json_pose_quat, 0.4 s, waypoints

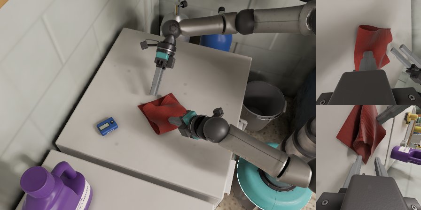R 478 -372 893, 59 58 -56, 41 38 83, 30. L 467 -249 874, 19 -68 -71, 19 -68 71, 0. Camera 710 142 1684, -23 -49 -84, -90 44 -1
{"right": {"position": [0.478, -0.372, 0.893], "rotation": [0.178, 0.346, 0.812, 0.435], "gripper": 0.030}, "left": {"position": [0.467, -0.249, 0.874], "rotation": [0.380, 0.915, 0.126, 0.052], "gripper": 0.000}}

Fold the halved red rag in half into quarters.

{"right": {"position": [0.497, -0.356, 0.889], "rotation": [0.181, 0.350, 0.810, 0.434]}, "left": {"position": [0.468, -0.248, 0.872], "rotation": [0.377, 0.916, 0.127, 0.050]}}
